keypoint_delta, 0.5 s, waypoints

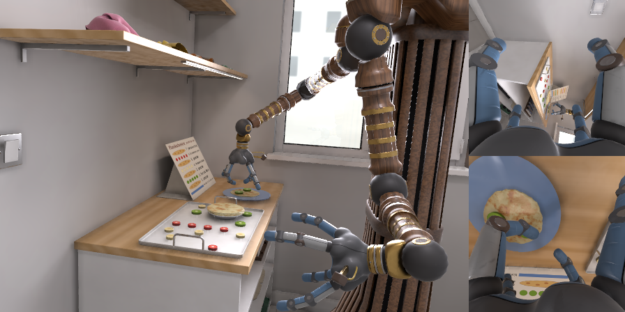R 49 428 1848, -1 100 2, -81 0 -58, 49, tips 0 -34 164, 146 0 157, 0 34 163, -146 0 158. L 152 368 844, -83 25 49, -51 -68 -53, 195, tips 0 110 179, 110 0 179, 0 -110 179, -110 0 179. Base. Camera 512, 1 16 99, 100 -5 0

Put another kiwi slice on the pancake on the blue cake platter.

R509501299479498523485498515t500500500i500500500m500500500r499500500 L500501499499499501499499501m500500500 B500500500
